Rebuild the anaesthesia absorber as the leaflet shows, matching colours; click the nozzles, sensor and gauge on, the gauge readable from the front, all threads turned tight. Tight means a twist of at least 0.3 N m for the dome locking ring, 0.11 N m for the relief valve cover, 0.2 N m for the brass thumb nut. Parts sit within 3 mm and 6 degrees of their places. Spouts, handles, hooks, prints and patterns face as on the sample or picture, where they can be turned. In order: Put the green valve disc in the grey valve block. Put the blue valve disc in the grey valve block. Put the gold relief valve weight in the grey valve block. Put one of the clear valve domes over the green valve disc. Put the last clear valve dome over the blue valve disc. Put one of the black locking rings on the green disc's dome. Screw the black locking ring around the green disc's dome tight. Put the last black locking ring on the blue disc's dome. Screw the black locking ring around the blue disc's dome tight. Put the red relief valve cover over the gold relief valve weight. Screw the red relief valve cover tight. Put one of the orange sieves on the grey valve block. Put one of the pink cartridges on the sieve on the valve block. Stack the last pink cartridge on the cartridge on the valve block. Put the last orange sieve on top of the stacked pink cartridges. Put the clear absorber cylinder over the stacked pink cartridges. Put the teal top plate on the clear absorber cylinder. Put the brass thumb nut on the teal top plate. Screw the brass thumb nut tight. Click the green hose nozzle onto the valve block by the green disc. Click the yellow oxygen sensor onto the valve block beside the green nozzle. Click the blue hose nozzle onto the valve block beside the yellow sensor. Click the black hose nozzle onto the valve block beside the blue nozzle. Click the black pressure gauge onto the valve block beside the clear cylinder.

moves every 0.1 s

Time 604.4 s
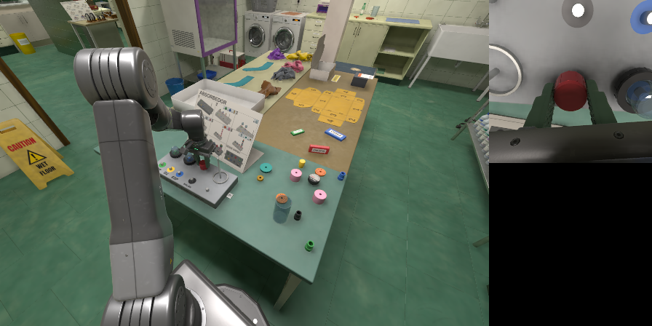C545 R452655406500600500410500543035e444533339 E448545

R500499499500545500500
R500499499500552500500
R500499499500556500500
R501499499500556500500
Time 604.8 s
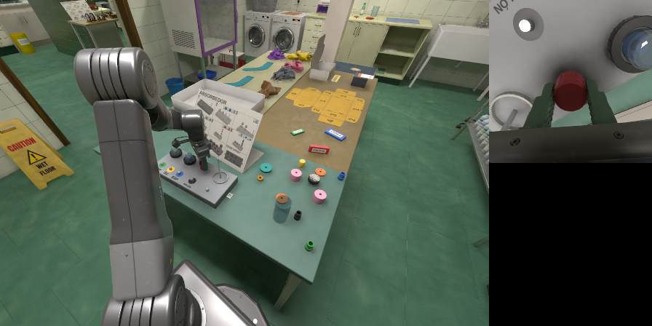C545 R452655406500600500462500592035e444533339 E448545

R501499499500556500500
R501499499500556500500
R501499499500556500500
R500499499500556500500
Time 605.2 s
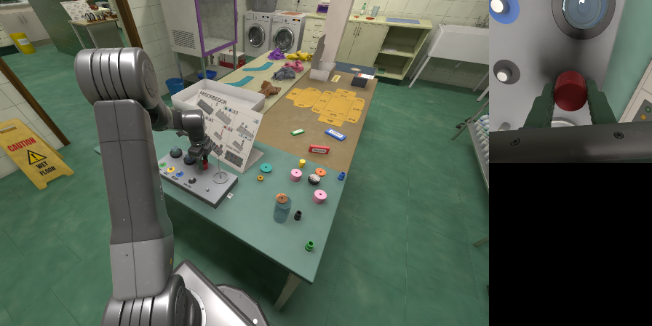C545 R452655406500600500542500591035e444533339 E448545

R500499498500557500500
R501499498500557500500
R501499498500556500500
R501499498500556500500
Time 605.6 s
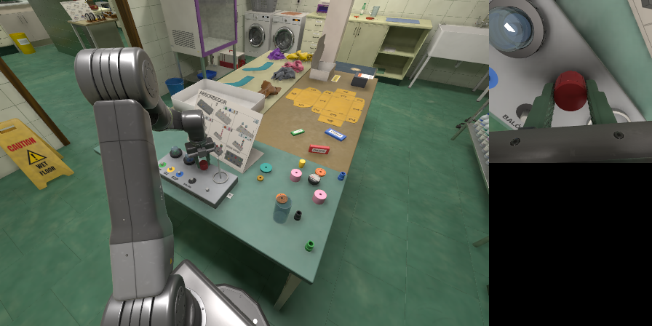C545 R452656406500600500595500530035e444533339 E448545

R500499498500556500500
R500499498500556500500
R500499498500556500500
R500499498500556500500
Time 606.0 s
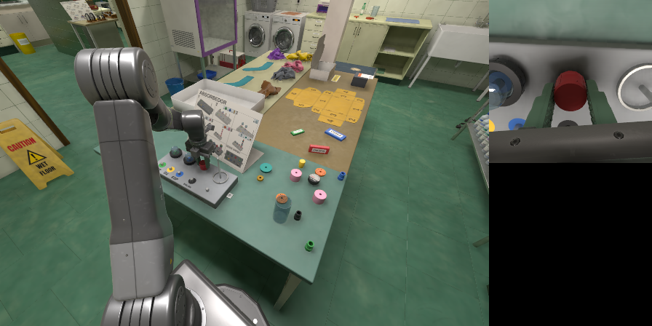C545 R452656406500600500591500459035e444533339 E448545

R500499498500556500500
R500499498500557500500
R500499498500557500500
R500499498500556500500
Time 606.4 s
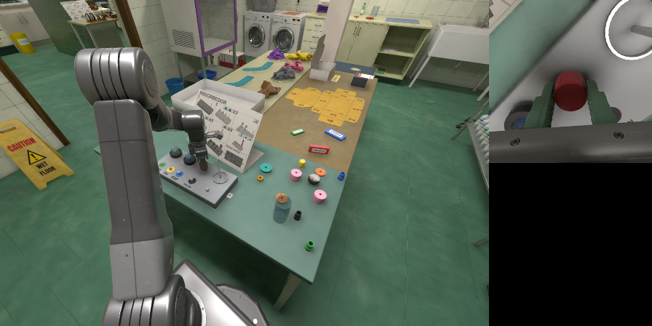C545 R452656406500600500521500402035e444533339 E448545

R500499498500556500500
R500499499500556500500
R500499499500557500500
R500499499500557500500
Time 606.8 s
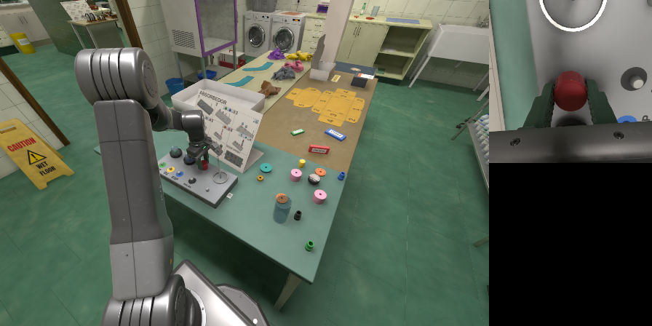C545 R452656406500600500443500418036e444533339 E448545

R500500499500551500500
R500500499500541500500
R500500498500526500500
hold
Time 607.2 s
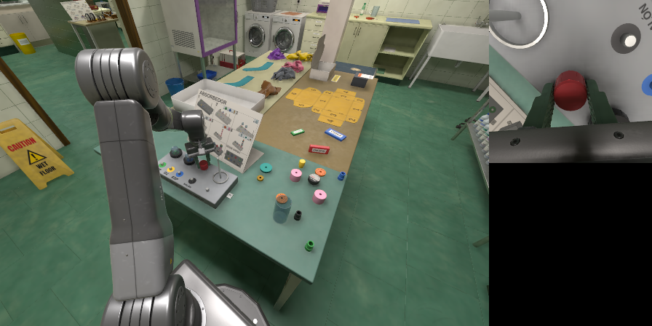C545 R452656406500600500407500462035e444533339 E448545

R500499499
hold
R500499499500501500515
hold
hold
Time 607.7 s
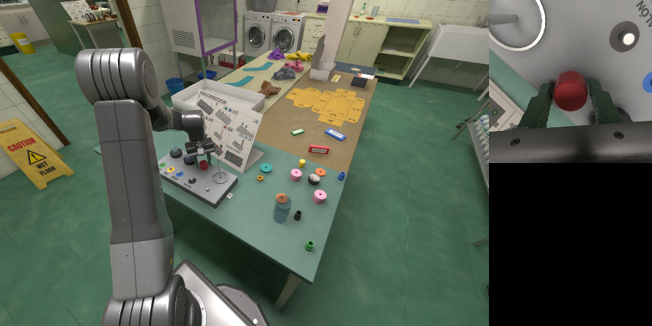C545 R452656406500600500407500464050e444533339 E448545

hold
R500498499
R500491498
R502481498501500500515
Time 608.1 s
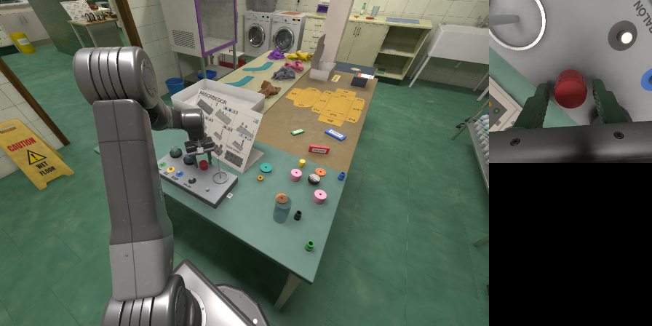C545 R452653406500600500407500464060e444532339 E448545

R506468497502497501500
R512460494502493501500
R521457491503488502500
R527459489504484502500
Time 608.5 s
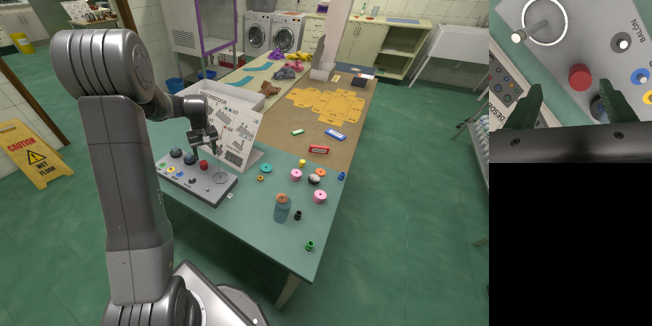C545 R459637404498600504412500452065e448525329 E448545

R530461488505482503500
R531464487505482503500
R535472486504482503500
R538483484504482504500
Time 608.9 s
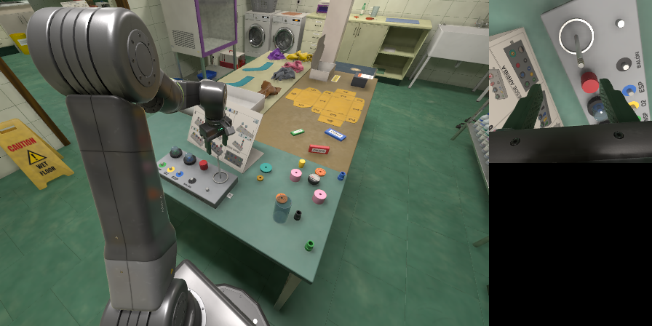C545 R473624398491599509428500430065e455517318 E448545

R541497483504482504500
R542509482503482504500
R540520483503481504500
R538526484503481505500
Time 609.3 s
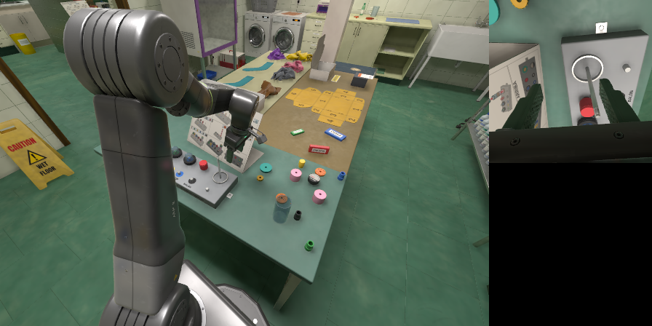C545 R490629391481598511450500414065e464518316 E448545

R538527483503482505500
R538527483502482505500
R537527483502482505500
R537528483502482505500
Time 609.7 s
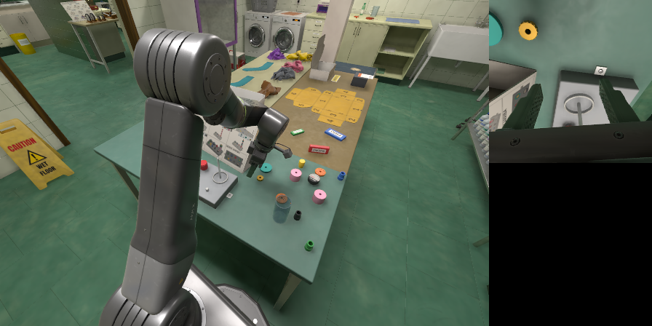C545 R507641384471595508474500403065e477524323 E448545

R538527482501482505500
R538527482501481505500
R537527482500481505500
R537528482500482505500
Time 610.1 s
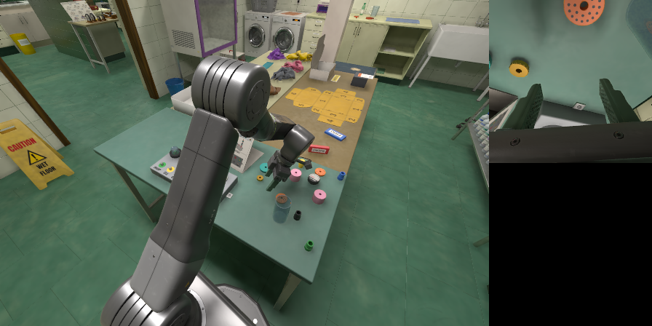C545 R523653377462593499501500400065e492534329 E448545

R535527484500483505500
R530525485500485505500
R521521489499489503500
R513516493499493501500
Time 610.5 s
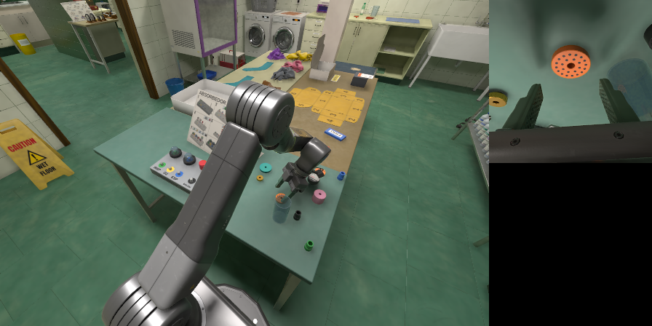C545 R535663371457590491521500402065e504546334 E448545

R506509497
R501503499500499500500
hold
hold
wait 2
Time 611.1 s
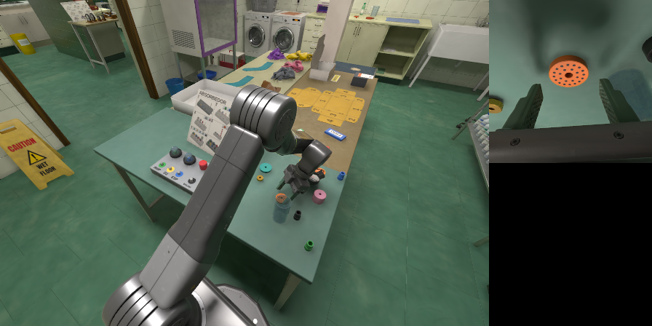C545 R536665371457590490523500403065e506548335 E448545

R498499500
hold
hold
hold
R499505500
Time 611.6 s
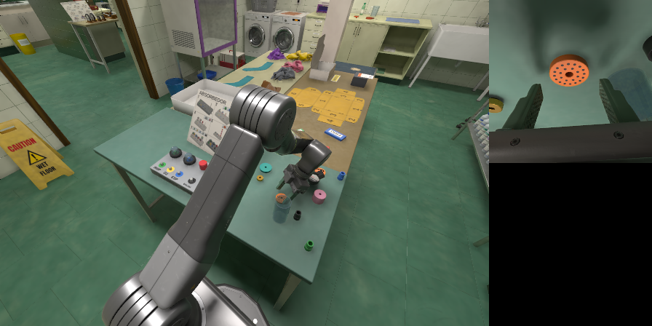C545 R535665371457590490523500403065e506548335 E448545

R499510500
R499512500
R499511500
hold
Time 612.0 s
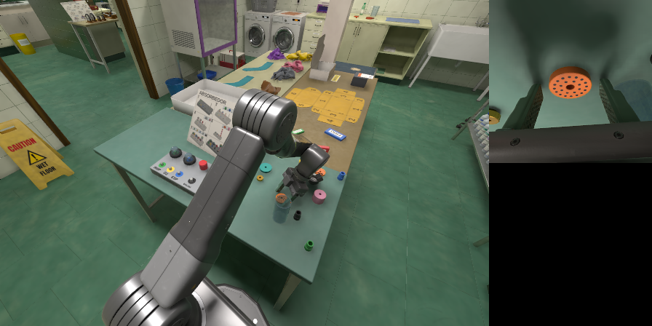C545 R535670371457590490523500403065e507551336 E448545

hold
R499500499500500500476
R499500499
hold
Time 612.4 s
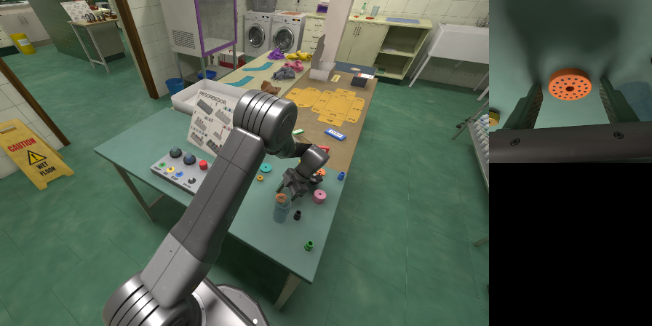C545 R535670371457590490523500403065e508551336 E448545

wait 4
R499499500500500500495
hold
hold
R497491500500500499504
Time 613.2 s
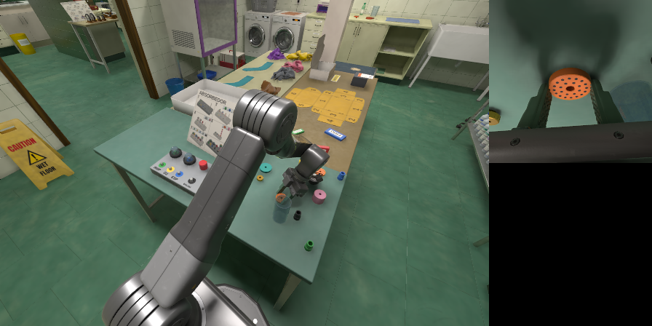C545 R535670371457590490523500403044e508551336 E448545

R494482501500499499500
R484472504500497500500
R473468508500495501500
R464465511500494500500
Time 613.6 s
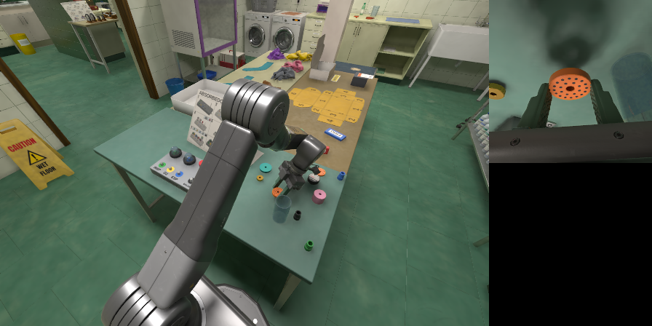C545 R529660373458590488526500404044e501544334 E448545

R459466512500493500500
R458467513500492500500
R457467513500492500500
R457467513500492500500
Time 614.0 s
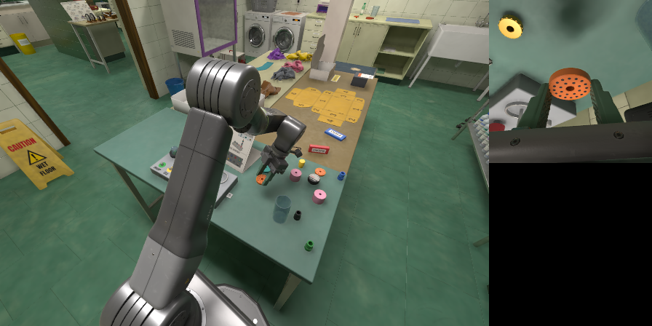C545 R512645378460590484537500407044e487535333 E448545

R457467512500493501500
R457467512500493501500
R458467513500492501500
R457468513500492500500
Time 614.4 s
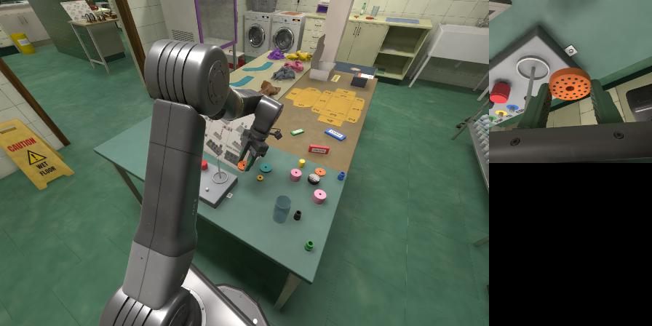C545 R494631384462590479547500412044e475528330 E448545

R457470513500493500500
R457478513500493500500
R459489512500493501500
R467501509500495501500
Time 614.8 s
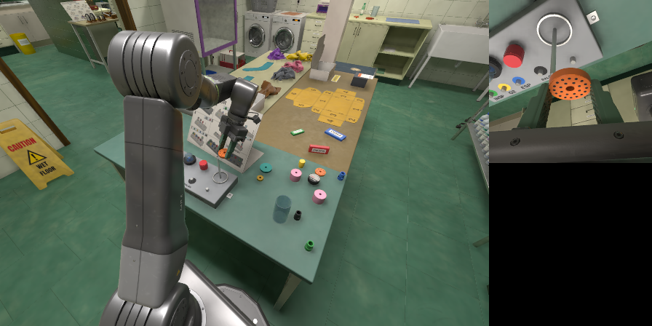C545 R476622390464590475557499418044e465525329 E448545

R479507506500497500500
R490505502
R497501500
R500499499501500501500
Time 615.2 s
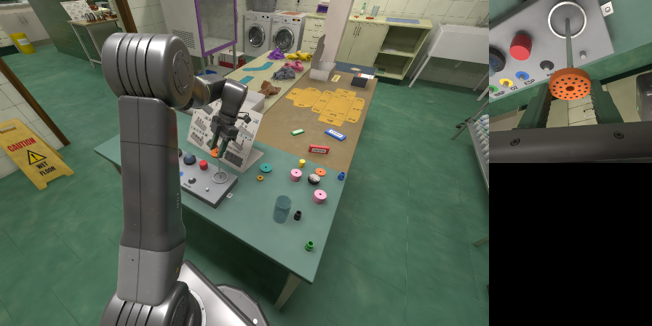C545 R470624392465590474559499419044e462526330 E448545

hold
hold
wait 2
R500500498
hold
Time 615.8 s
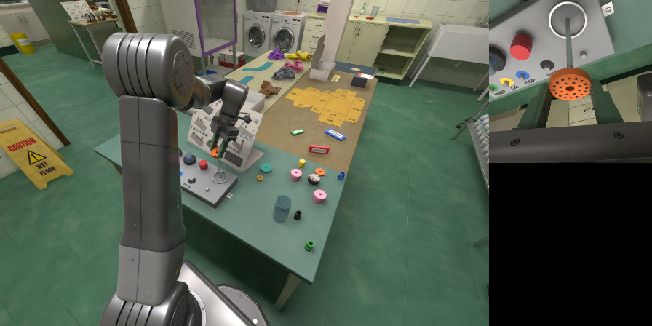C545 R470624392464590474559500419044e463526330 E448545

hold
R500499499
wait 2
R500502499
R500506499
R499507499
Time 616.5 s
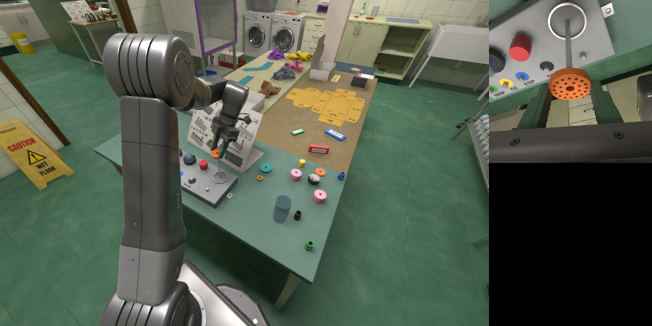C545 R471625392464590474559500419044e463526331 E448545

R499505499
R500503499
R500501499
hold
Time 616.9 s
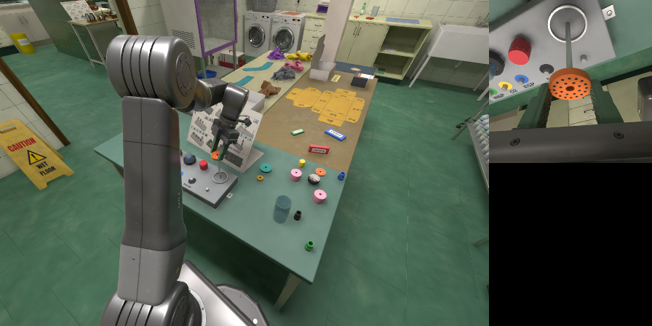C545 R470627392464590474559500419044e463527332 E448545

hold
R500506498
R500515499
R500527499
R499535499
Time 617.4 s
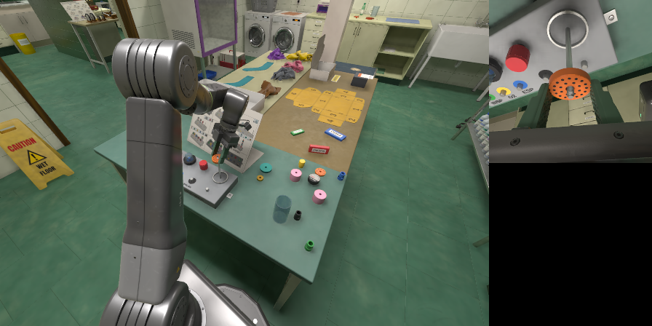C545 R471634392464590474559500419044e463529334 E448545

R499540499
R500541499
R500538499
R500532499
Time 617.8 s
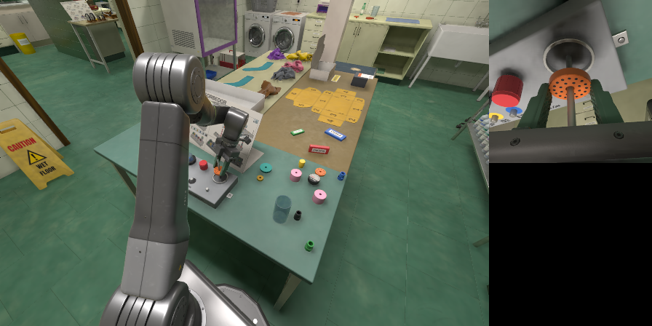C545 R470651392464590474559500419044e465536342 E448545

R500522499
R500513499
R500505498
R499501498
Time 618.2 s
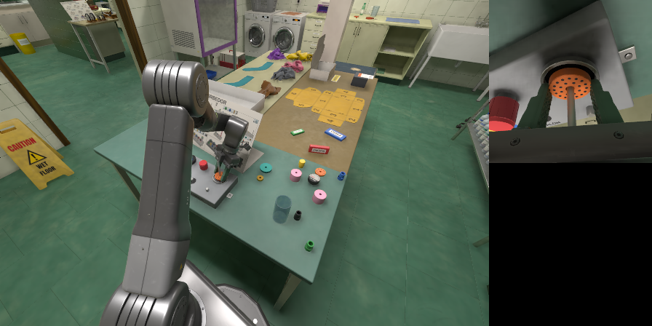C545 R470658391464590474559500419044e465540345 E448545

hold
hold
R500499500500500500518
hold
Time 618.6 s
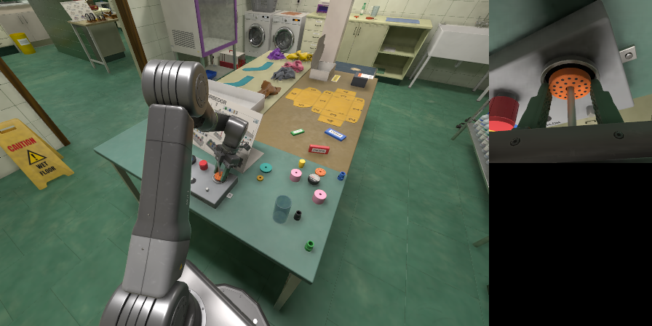C545 R470658392464590474559500419044e465540345 E448545

hold
hold
hold
hold
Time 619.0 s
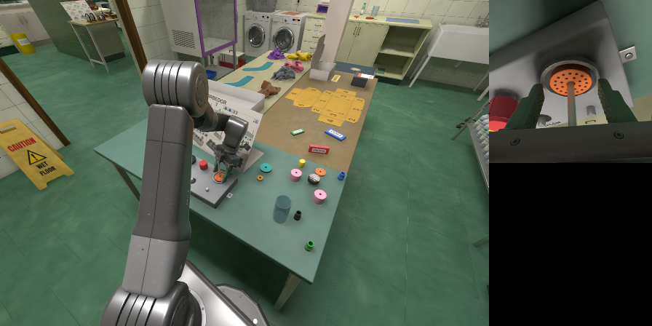C545 R470658392464590474559500419062e465540345 E448545

R501498499500500500503
R504492499
R509486501
R521481504500499500500
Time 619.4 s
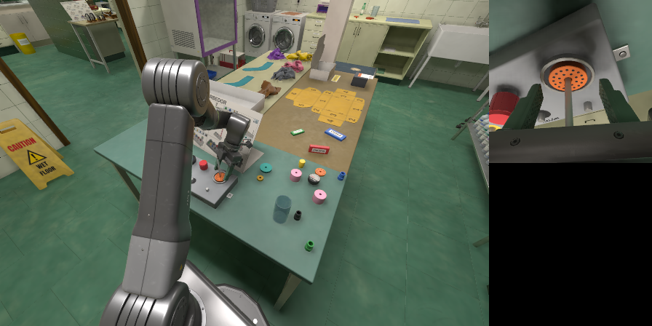C545 R472655392464590474559500419065e466539344 E448545

R533479506
R542479506500499499500
R546480505
R548481504
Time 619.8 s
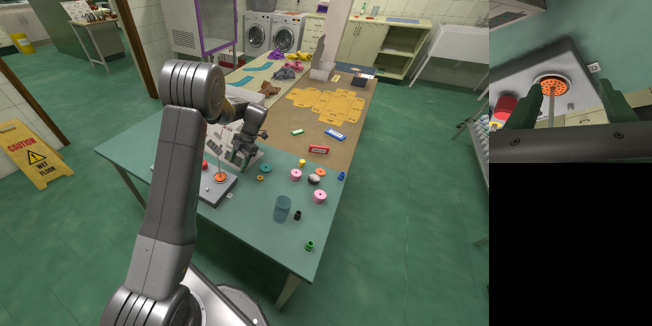C545 R491645395465590474560500420065e474539343 E448545

R550483502501499500500
R550488500
R551494497500499499500
R551502495500499499500
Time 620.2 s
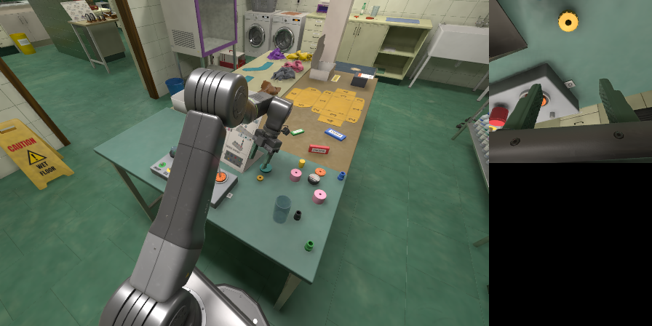C545 R511641395466590474561500421065e484543343 E448545

R551507493
R550509490500499499500
R549509488
R549510486501499499500
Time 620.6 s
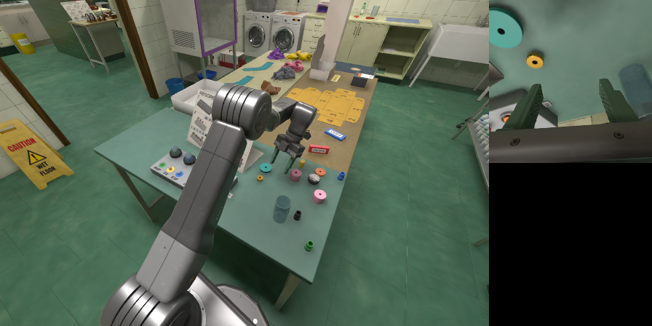C545 R532645391467590473562500422065e496551344 E448545

R549510483
R547509480
R546509478500499499500
R545509476
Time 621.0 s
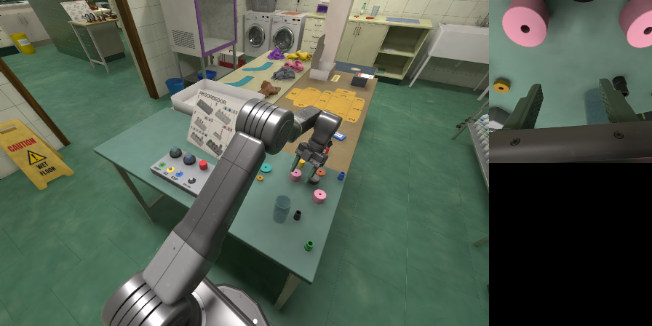C545 R556650382467591474563500422065e508559342 E448545

R544510475501499499500
R540511475501499499500
R535512477
R524512483
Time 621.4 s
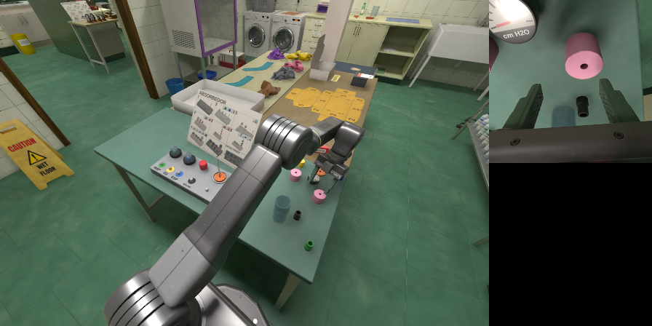C545 R572655372468591474564501423065e519566338 E448545

R514510489
R506506494500499499500
hold
hold
hold
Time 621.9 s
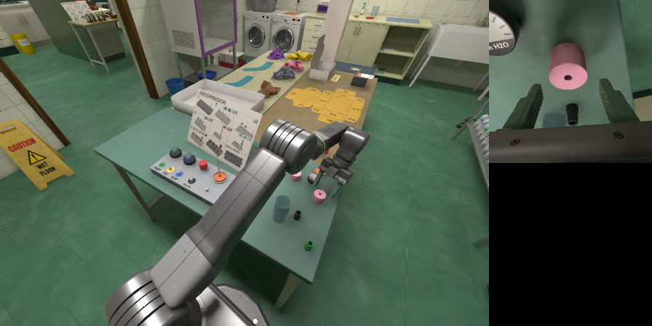C545 R575657370469591474564500423065e521569337 E448545

hold
hold
R497499501
hold
hold
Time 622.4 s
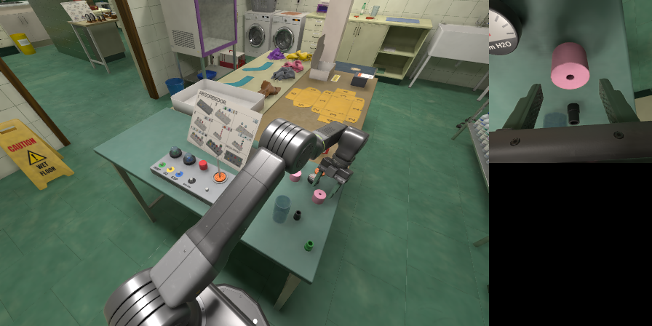C545 R575657370469591474564500423065e521569337 E448545

hold
R499507500
R499514500
R499518500
R499516499
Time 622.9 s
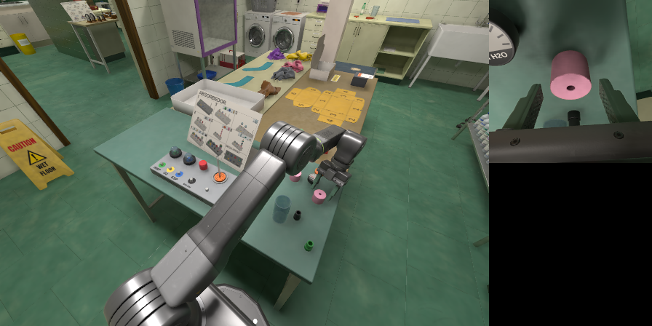C545 R575661371469591474564500423065e522572338 E448545

R499509499
hold
hold
R498499500500500500478
hold
